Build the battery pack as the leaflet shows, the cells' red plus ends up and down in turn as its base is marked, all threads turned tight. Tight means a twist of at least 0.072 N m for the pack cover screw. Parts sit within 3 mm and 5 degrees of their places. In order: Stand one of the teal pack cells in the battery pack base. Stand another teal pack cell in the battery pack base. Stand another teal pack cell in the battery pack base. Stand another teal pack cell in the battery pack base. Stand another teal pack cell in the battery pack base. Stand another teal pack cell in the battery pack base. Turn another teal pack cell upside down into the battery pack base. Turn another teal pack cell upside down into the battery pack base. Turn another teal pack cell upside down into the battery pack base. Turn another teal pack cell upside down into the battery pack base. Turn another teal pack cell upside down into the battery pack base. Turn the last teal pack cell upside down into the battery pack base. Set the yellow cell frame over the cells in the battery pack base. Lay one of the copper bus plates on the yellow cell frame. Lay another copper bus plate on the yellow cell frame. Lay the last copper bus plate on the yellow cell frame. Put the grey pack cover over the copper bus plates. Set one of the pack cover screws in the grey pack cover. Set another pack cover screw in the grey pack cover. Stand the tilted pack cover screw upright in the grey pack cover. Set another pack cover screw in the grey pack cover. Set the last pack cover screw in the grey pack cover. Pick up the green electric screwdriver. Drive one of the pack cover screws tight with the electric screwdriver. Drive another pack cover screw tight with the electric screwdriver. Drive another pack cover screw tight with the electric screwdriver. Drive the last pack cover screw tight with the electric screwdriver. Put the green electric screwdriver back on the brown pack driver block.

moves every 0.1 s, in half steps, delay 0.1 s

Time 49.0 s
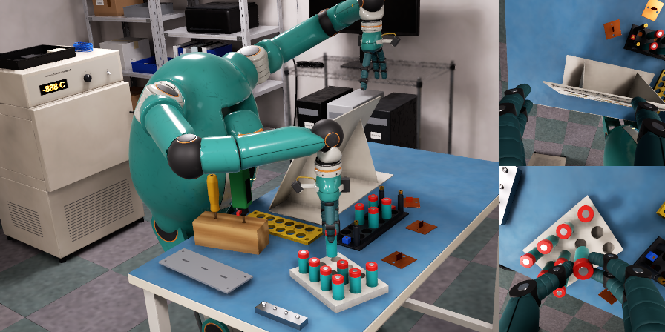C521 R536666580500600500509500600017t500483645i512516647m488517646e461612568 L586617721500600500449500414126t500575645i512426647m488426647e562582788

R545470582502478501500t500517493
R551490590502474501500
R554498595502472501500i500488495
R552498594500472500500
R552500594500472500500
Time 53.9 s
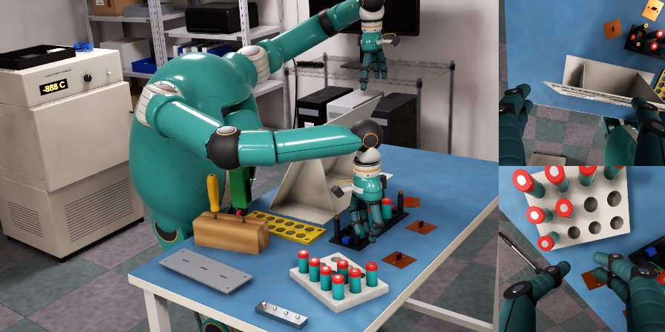C521 R556670577500600501468499595029t500476646i512522647m488522647e481613579 L586617721500600500449500414126t500575645i512426647m488426647e562582788

R496526434
R500534465
R500526485
hold
hold
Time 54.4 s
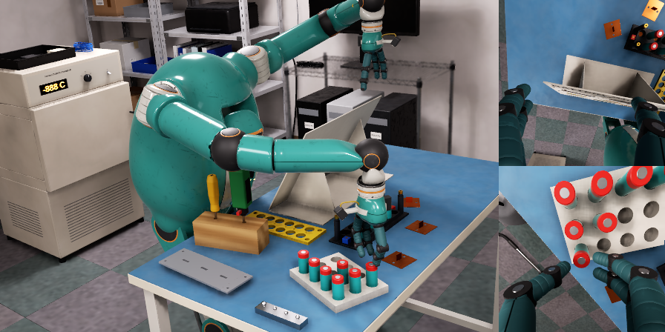C521 R556676564500600501468499595029t500476646i512522647m488522647e483614580 L586617721500600500449500414126t500575645i512426647m488426647e562582788

hold
R501510498
R501520498
R501524498
R500522500
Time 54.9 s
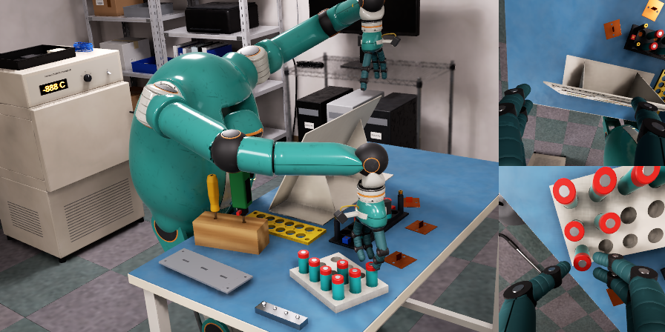C521 R556679563500600500468500595029t500476646i512522647m488522647e483616580 L586617721500600500449500414126t500575645i512426647m488426647e562582788

R500522500
R500520500
R500512500
hold
hold
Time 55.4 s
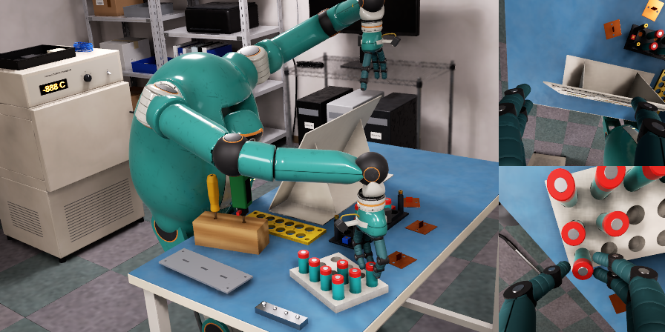C521 R556683563500600500468500595029t500476646i512522647m488522647e484618581 L586617721500600500449500414126t500575645i512426647m488426647e562582788

Rt500504500i500496500m500496500
Rt500505500i500495500m500495500
Rt500505500i500495500m500495500
Rt500505500i500495500m500495500
Rt500500499i500495500m500499500
Rt500502500i500499500m500499500
Rt500508497i500496498m500494498
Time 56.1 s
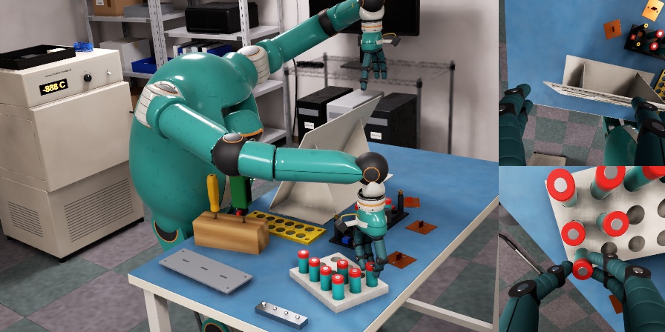C521 R556683563500600500468500595020t500480646i512516647m488518647e484618581 L586617721500600500449500414126t500575645i512426647m488426647e562582788

Rt500515494i500492496m500490496
R500498500t500513495m500490496
R500480500i500491497m500489496
R500458500t500512495
R501432502t500513495
